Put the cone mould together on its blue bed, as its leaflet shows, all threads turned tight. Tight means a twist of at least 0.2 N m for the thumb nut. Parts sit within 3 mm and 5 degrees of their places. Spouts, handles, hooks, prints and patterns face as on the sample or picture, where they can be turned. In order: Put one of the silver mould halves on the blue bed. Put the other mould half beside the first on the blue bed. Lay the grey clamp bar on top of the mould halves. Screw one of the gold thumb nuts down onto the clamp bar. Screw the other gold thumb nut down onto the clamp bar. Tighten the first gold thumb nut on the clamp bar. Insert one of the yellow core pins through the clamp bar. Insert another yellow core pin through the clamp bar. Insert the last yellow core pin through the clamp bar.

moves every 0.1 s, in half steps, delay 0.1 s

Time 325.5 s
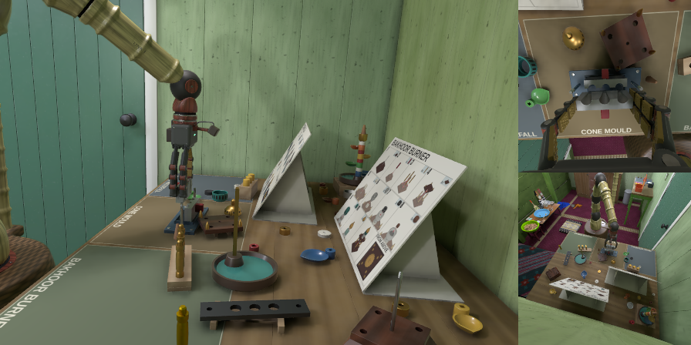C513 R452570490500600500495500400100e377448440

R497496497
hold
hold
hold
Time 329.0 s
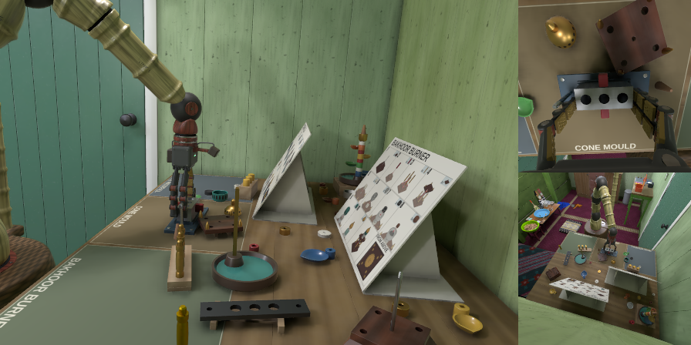C513 R453583489500600500495500400105e382451443

R498440493500502500500
R496426486500506500460
R493426468500518500460
R493434452500530500460
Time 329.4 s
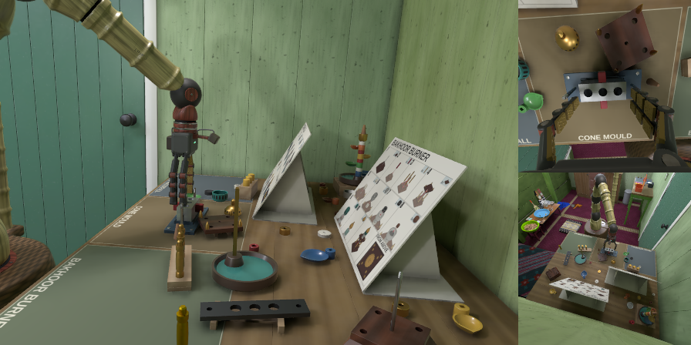C513 R453572488500600500493500400105e377448439

R491450443500538500500
R492462441499540502460
R492470441499540502460
R494474439497540500465
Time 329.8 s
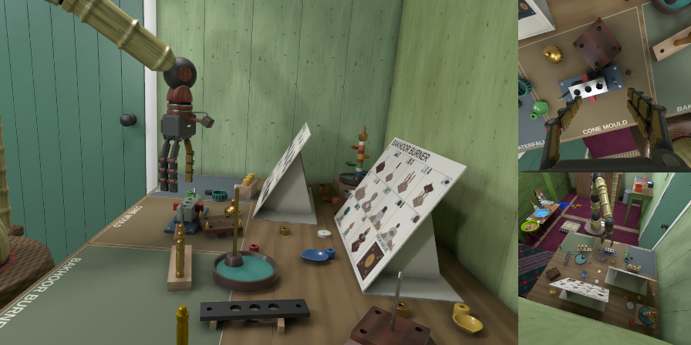C513 R451560476500600501464500407085e367445431

R492476438498538499500
R494478437500538500500
R495480435499540502500
R496484434497540500500
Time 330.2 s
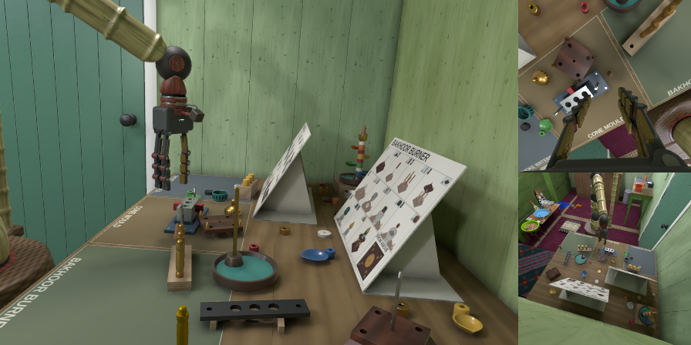C513 R450556464500600501442501419054e362443427

R498486435497538500500
R499486436498538499500
R502486436500540500500
R503488434500540500500
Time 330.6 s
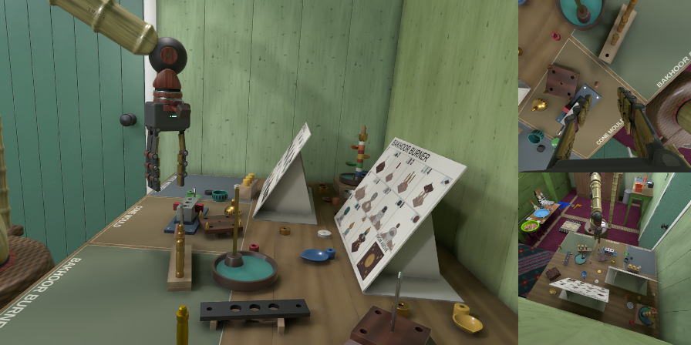C513 R450553449500600501419501442054e357443423

R506490434497540500500
R510492435497538500500
R513492435498538499500
R515494436498540499500
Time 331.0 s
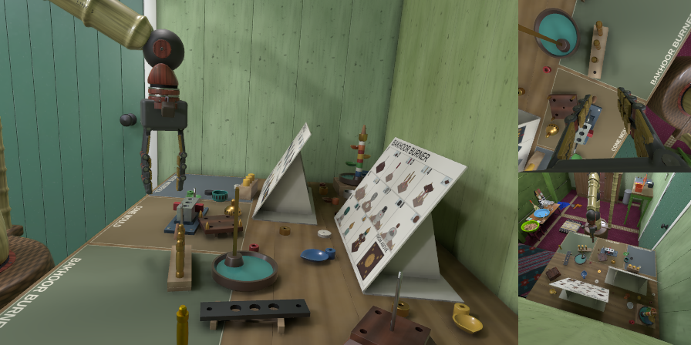C513 R452552435500600501405500468054e357443422

R519496437498540499500
R523496439499538502500
R526498441499538502500
R528500442498540499500
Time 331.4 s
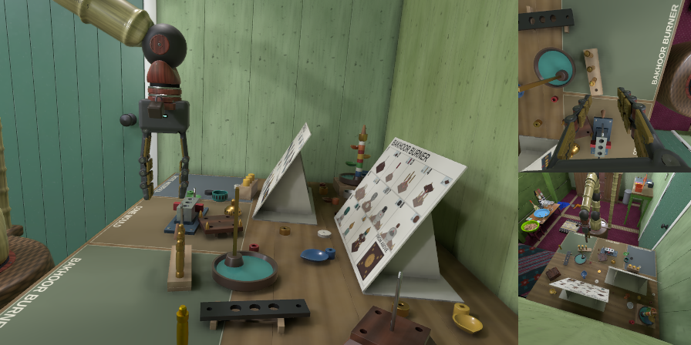C513 R456551424500600501400500493054e360443422

R532500443498540499500
R534500445498540499500
R537502447498540499500
R540504450498538499500
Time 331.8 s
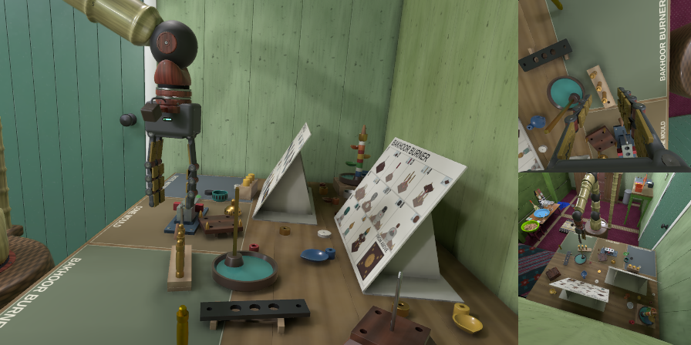C513 R464552412500600501403500522054e367444420

R541506451498538499500
R543508453498540499500
R545508457500540500500
R545508460500538500500
